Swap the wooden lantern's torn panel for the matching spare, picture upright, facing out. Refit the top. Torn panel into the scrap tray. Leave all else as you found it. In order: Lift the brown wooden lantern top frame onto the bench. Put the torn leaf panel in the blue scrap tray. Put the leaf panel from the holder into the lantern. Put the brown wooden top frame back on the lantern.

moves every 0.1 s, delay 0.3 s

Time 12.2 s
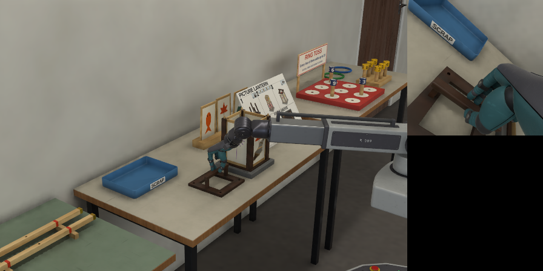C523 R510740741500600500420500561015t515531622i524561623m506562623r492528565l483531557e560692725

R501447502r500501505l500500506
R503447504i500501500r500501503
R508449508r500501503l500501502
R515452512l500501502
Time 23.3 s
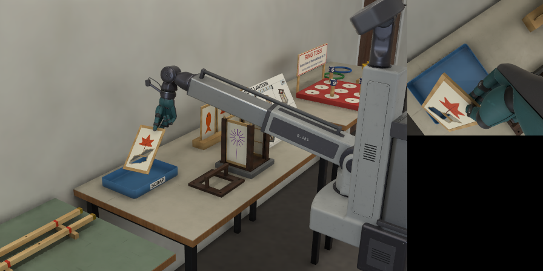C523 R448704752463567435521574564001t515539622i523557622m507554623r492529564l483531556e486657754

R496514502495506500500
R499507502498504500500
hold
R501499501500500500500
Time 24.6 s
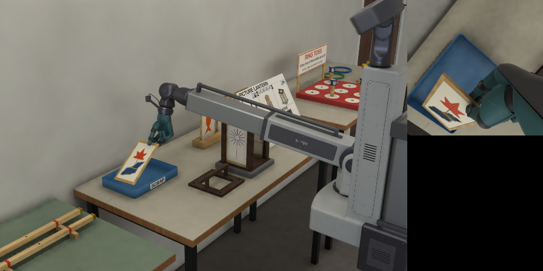C523 R443721753450557435532582548001t515539622i523557622m507554623r492529564l483531556e484673758

R502520503
R504519506
R505516507
R505513506
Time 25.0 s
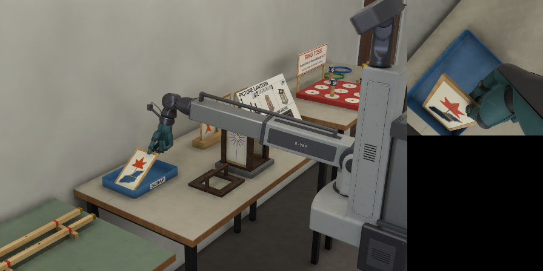C523 R443730751448555435522582552001t515539622i523557622m507554623r492529564l483531556e487682755

R503507504
hold
hold
hold
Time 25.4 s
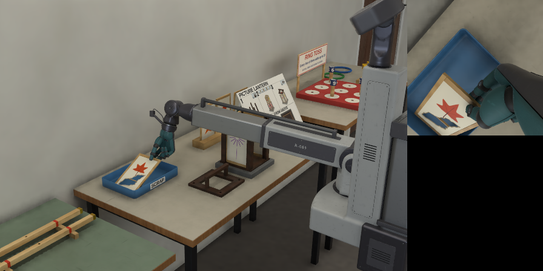C523 R444737753448555435522583552001t515540622i523557622m507554623r492529564l483531556e489689757

R501502501501501497500t499507497i500498499m499495497r500500499
R501506501503503495500t501500500i500499500m500501500r500501500
R501509501505505492500t500499500i500501500r499500500
R501512501507506489500r500500499
R501514501509506488500t499500500i500501500m500501500r500500499
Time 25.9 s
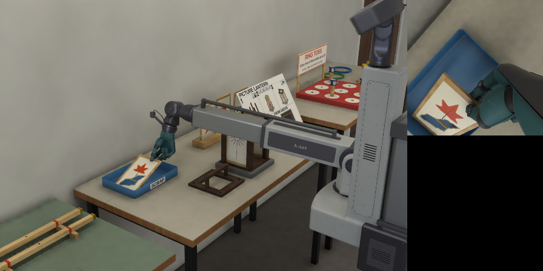C523 R445738753448556435523582553002t515540622i523558622m507555623r493529564l483531556e489689757

R501515501511506489500t500500499i500501500
R501515500512505490500t500496499i499504500m500505499r500500501l500500501
R500514500514503492500t500492499i500508500m500511498r499500503l500500505
R501512501515502493500t500487500i500512500m499515498r499501510l500499507
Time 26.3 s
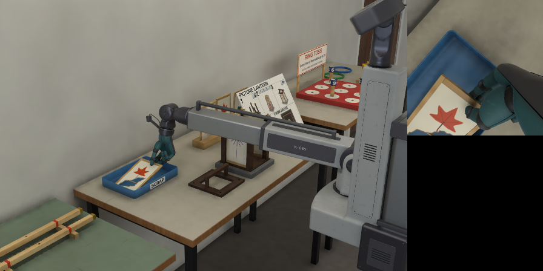C523 R445744754452569446539572558006t515537622i523560622m507557624r493529564l483531556e484690752

R502509502514502493500t500490500i500509500m499509499l500501507
R503498504511501494500t500496500i500503500m499502500r500501505l500501505
R504486506508500495500t500501500i500498500m500498501r500502505l500502507
R507473510506495497500i501497501l500501506
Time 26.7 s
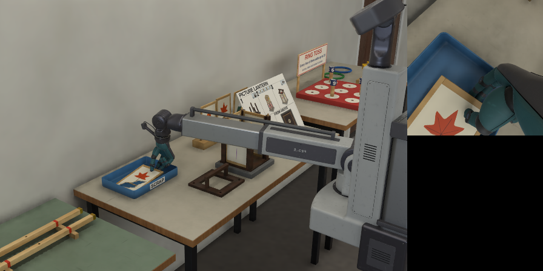C523 R446750755460584463550554568024t515529621i523569623m507567622r492529568l483530560e478694742

R508465513506489498500i501497500l500501505
R510464517506485499500i500498500
R511466519505483499500
R512468520505482499500
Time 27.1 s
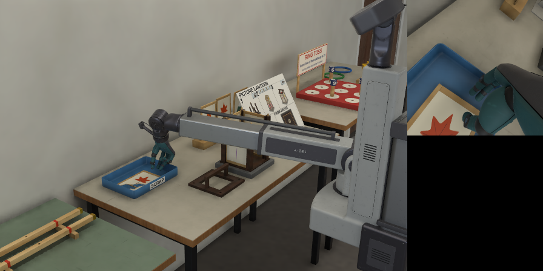C523 R448745758466591474552541575030t515526622i523571623m506569623r492531577l482532568e477690738

R511468520506482499500
R512468520506483500500
R512468519505483500500
R512468519505483499500
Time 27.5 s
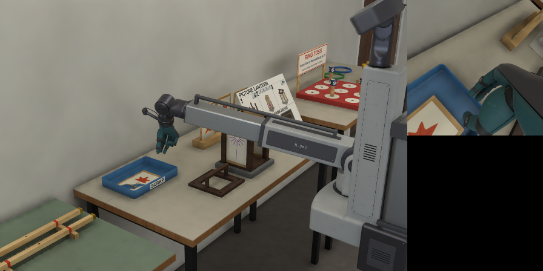C523 R453730765475593474532533589028t515526622i523569623m506569623r492532578l482532570e483678742

R511468520506482499500
R511468520506482500500
R512469519505483500500
R511470518505484499500
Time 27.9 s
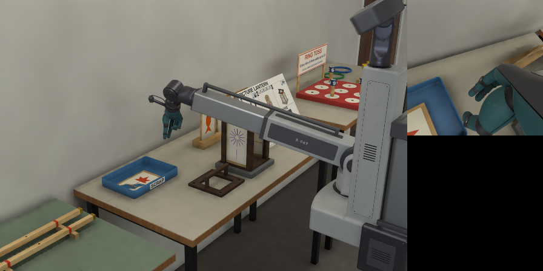C523 R458716774482596476508525596028t515526622i523569623m506569623r492532578l482532570e490667747

R510473517505485499500
R508480513503489500500
R505487508502493500500
R503493505
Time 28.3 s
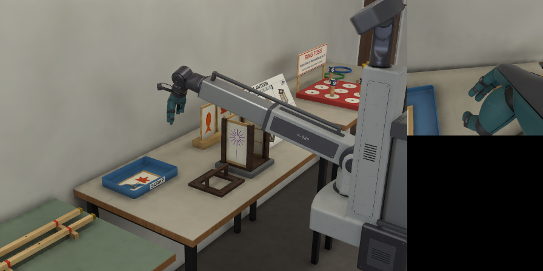C523 R463703782489597481483517597028t515526622i523569623m506569623r492532578l482532570e498656753

hold
R500501501500500500500
hold
hold
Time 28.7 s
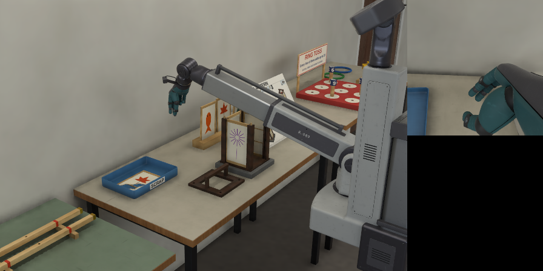C523 R465696785492598483471514595028t515526622i523569623m506569623r492532578l482532570e502651756

B501496500
B501488500
B502478500
B503469500
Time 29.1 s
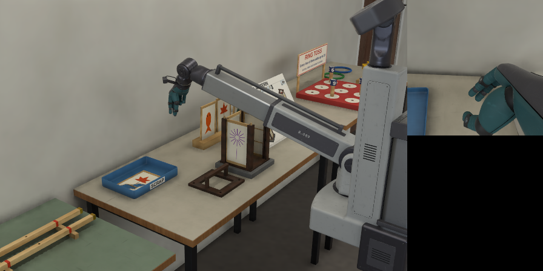C523 R465697785492598483471514595028t515526622i523569623m506569623r492532578l482532570e502651756

R501500502 B504461500
B505453501
B506447501
B506441500
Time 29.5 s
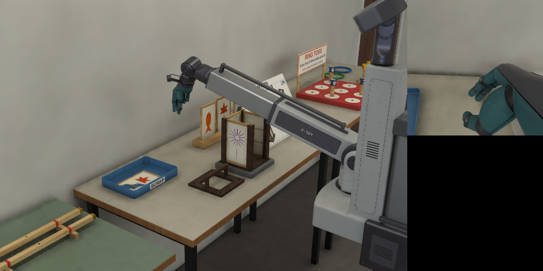C523 R470697793492598483471514595028t515526622i523569623m506569623r492532578l482532570e507651764

B506437500
B507434501
B507431501
B507430501
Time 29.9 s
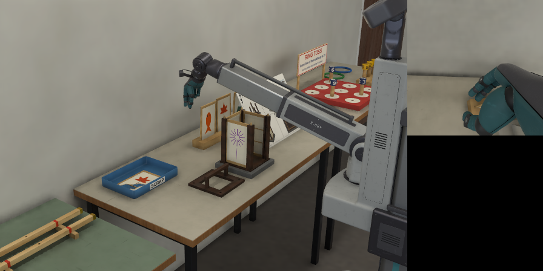C523 R483697812492598483471514595028t515526622i523569623m506569623r492532578l482532570e519651783

B507431500
B507433500
B506436501
B506440501
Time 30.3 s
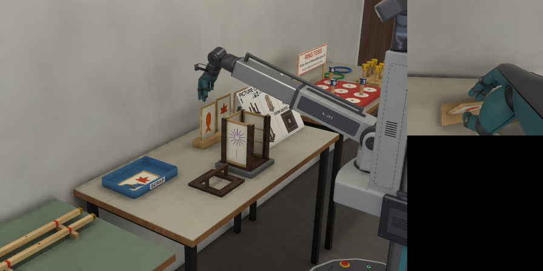C523 R499697836492598483471514595028t515526622i523569623m506569623r492532578l482532570e535651807

B506446500
B505452500
B504459500
B503468500
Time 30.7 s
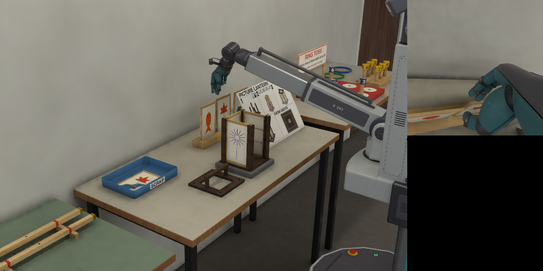C523 R514697859492598483470514595028t515526622i523569623m506569623r492532578l482532570e550651830

B502476500
B501485500
hold
hold
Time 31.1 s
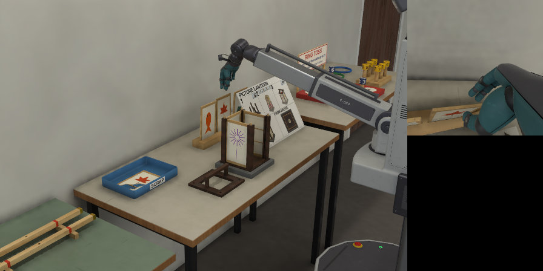C523 R524697874492598483470514595028t515526622i523569623m506569623r492532578l482532570e560651845

hold
R500500500501498500500
R500500500501495500500
R498500499502491500500
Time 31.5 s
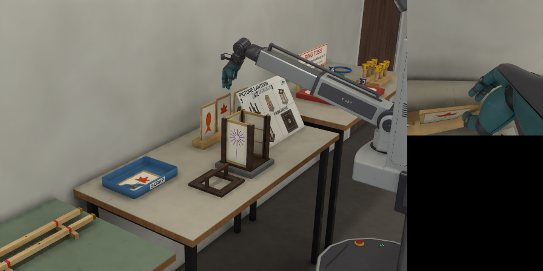C523 R526697877492598483470514595028t515526622i523569623m506569623r492532578l482532570e562651848

R497499498504488499500
R498499497505486499500
R498499497505485500500
R497500497504484500500
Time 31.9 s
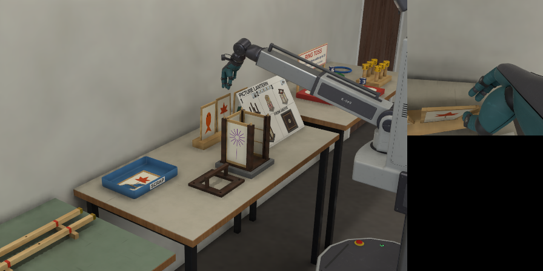C523 R525697877493599485463512592028t515526622i523569623m506569623r492532578l482532570e563652848

R496501496504484499500
R496501496505484499500
R495501495505484500500
R495501494504486500500
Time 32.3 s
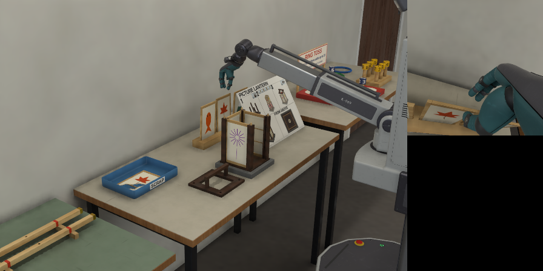C523 R524696875497600491444506582028t515526622i523569623m506569623r492532578l482532570e565653847

R496503494503488500500
R497507496502492500500
R499510499501495500500
R499507500
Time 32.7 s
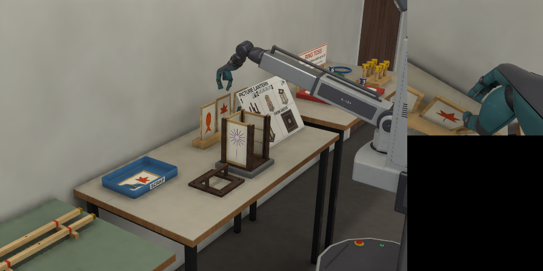C523 R522697873500600498426502568028t515526622i523569623m506569623r492532578l482532570e566654846

hold
hold
R501500501
hold
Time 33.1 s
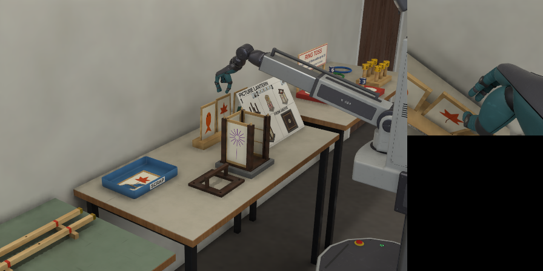C523 R521700871500600500421500561028t515526622i523569623m506569623r492532578l482532570e566657845

hold
hold
R501500502
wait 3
R501505502t500502501i500495500m500496500
R501512504t500504501i500494500m500495500
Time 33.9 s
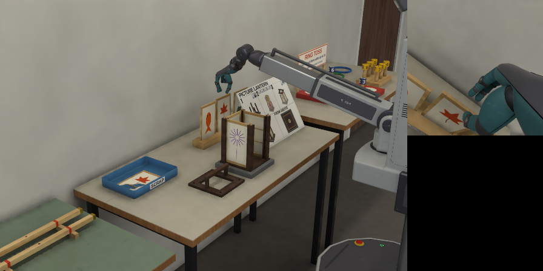C523 R521700872500600500421500561028t515526622i523569623m506569623r492532578l482532570e566657846

R501518503t500504500i500493499m500495500
R501520502t500506500i500493499m500495500
R501516501t500505500m500495500
R500510501t500505500i500498500m500495500
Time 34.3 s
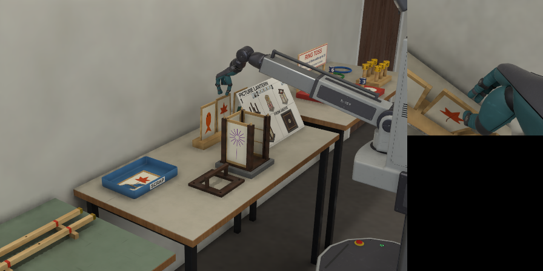C523 R521704872500600500421501561021t515529622i523564623m506565623r492532578l482532570e566659846

R500504501t500505500i500497500m500495500
Rt500505500i500496499m500495500
Rt500505500i500496499m500495500
Rt500505500i500496499m500494500
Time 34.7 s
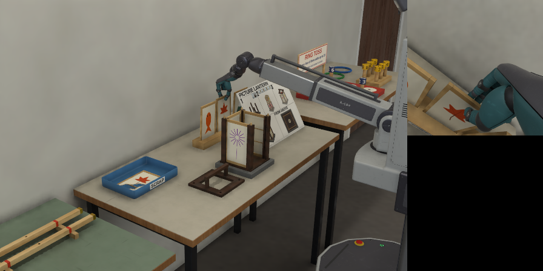C523 R521710873500600500421500561010t515534622i524559622m506559623r492532578l482532570e567665846

Rt500504498i500499500m500498499
Rt501510495i499497499m500496497r500499498l500500499
Rt502515493i499495499m499494496r500499496l501499496
Ri498494498m499493496l502499496
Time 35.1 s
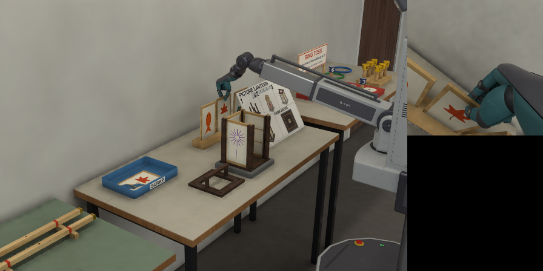C523 R522710873500600500421500561003t515537623i524555621m507555624r492532578l482532570e567665846

Rm499492496r500499496l502500496
Rr500499496l502500496
R500498501i499494498r500499496l501499496
R500490501r500499496l500499496
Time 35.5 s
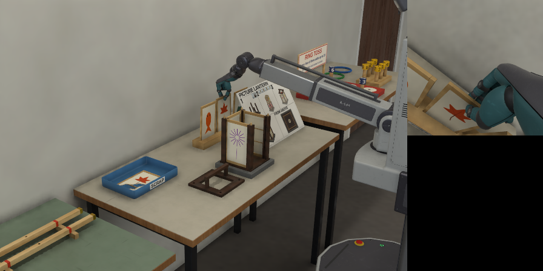C523 R522710873500600500421500561001t515539622i523555621m506555623r492531575l483531566e567665846

R500480500r500499496l500499496
R500466500r500499496
R501455501r500499496l501500498
R501448501t501514495r500499496l500501499
